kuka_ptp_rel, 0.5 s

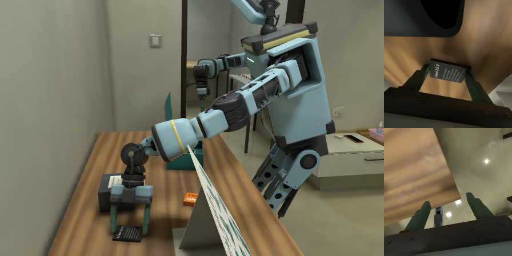R joints 86 62 -80 130 79 -90 67, 342 -258 912, -7 1 -100, 0 -100 -1, 79. L joints 85 46 -88 39 63 -65 -89, 556 634 796, 3 44 -90, -100 5 0, 80. Torso joints 463. Base. Camera 375 1302 1333, 1 -95 -33, -100 -2 2

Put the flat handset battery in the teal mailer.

L: PTP_REL {A1 0.09, A2 0.13, A3 0.01, A4 0.25, A5 -0.05, A6 -0.15, A7 0.07}
L: GRIP(74.3)
